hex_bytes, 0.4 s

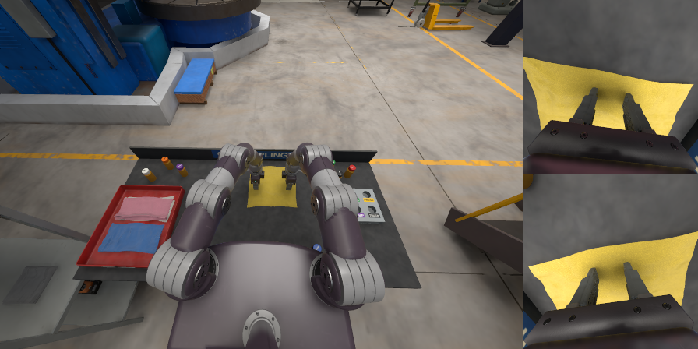R 153 859 527, 0 100 0, -4 0 -100, 46. L -32 860 530, 0 100 0, 4 0 100, 46. Base. Camera 879, 0 82 57, 100 0 0

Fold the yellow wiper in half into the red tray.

8048008498008008008237F8802845800800800822800800800
